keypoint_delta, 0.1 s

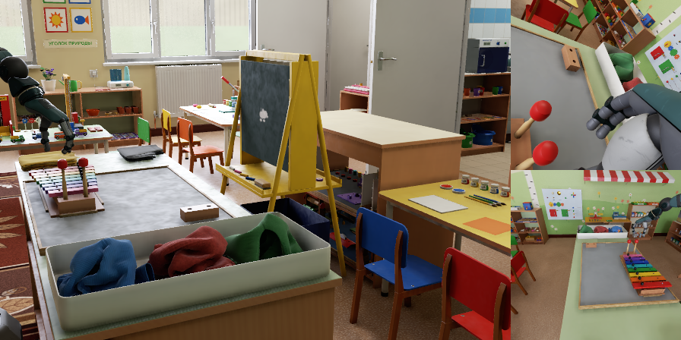R -547 320 1509, -1 100 -2, 93 0 -36, 48, tips 15 15 125, 24 78 125, 6 79 125. Base. Camera 534, 0 25 97, 100 0 0

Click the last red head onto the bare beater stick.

R499481458499500505503500493t500499500i500501500m500501500 B500500500
